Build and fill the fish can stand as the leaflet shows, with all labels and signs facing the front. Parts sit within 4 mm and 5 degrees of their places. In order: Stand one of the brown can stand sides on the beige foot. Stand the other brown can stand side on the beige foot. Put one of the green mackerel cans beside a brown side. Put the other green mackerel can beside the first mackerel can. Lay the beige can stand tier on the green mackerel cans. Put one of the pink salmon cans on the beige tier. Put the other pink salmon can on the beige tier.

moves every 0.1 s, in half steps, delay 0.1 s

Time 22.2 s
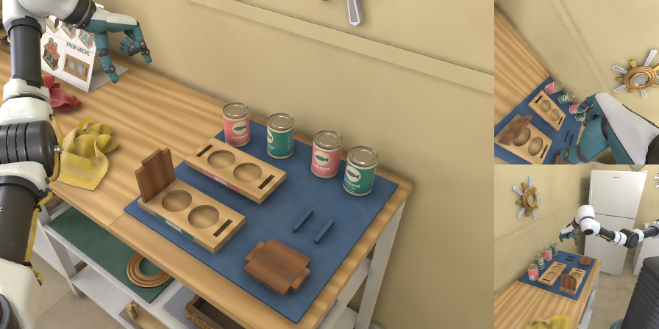C542 R438624458527594480560500580052t515501625i515593625m506544574r490540566l479539560e413613377

R550546460502500503500
R560554449503500505500
R568560442504500507500
R568560442506500506500
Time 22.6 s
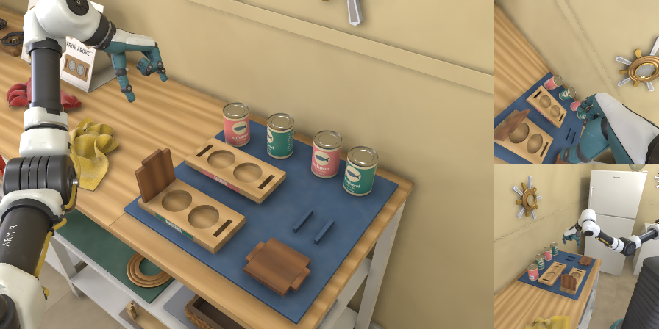C542 R448633450524595482560500580052t515501625i515593625m506544574r490540566l479539560e417632375

R568558442505500504500
R566558443503500505500
R568560442503500505500
R568560442503500505500
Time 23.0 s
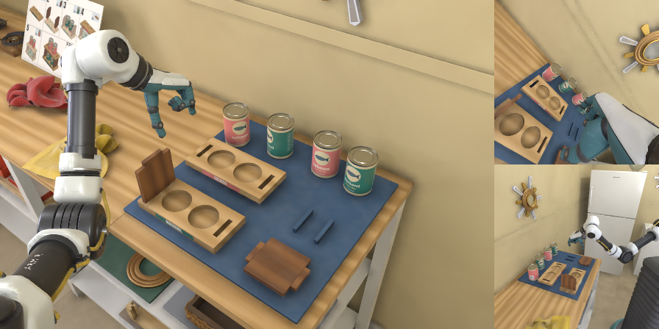C542 R463647438519597486560500580052t515501625i515593625m506544574r490540566l479539560e426651367

R566558443504502507500
R566560443504502507500
R568562442504500507500
R568560442506500506500
